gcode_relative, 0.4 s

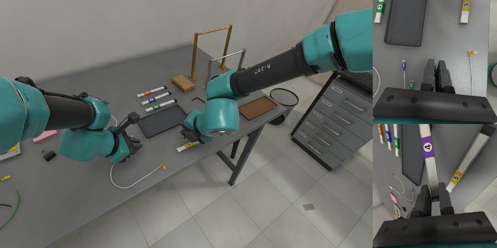R 671 -12 90, 56 21 -80, -58 -59 -56, 17. L 685 166 64, 30 -61 -73, -95 -19 -23, 7. Camera 287 159 575, 63 -27 -73, -34 -94 5

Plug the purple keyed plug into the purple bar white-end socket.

T1 G91 G1 X-24.4 Y20.7 Z9.3 A11.7 B-3.6 C9.1 S0.0
T2 G91 G1 X-0.9 Y6.5 Z8.8 A-4.4 B-11.7 C-7.2 S0.2
